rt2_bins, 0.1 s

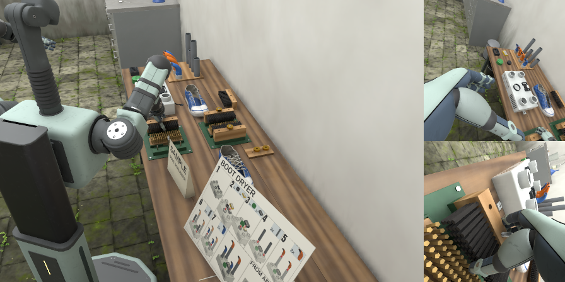R 590 -96 59, 13 -28 -95, 82 56 -5, 64, tips 13 1 105, 17 79 107, 4 77 105, -10 77 102. L 478 313 450, 36 -84 -41, -77 -51 38, 81, tips 13 10 103, 18 -89 104, 3 -89 105, -11 -90 102. Base. Camera -674 -704 967, 78 23 -59, 28 -96 1

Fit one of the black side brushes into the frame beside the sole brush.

0 128 128 129 128 128 128 85 128 118 128 128 131 128 128 132 128 128 131 128 128 128 128 128 128 128 0 128 128 128 128 128 128 128 128 128 128 128 128 128 128 128
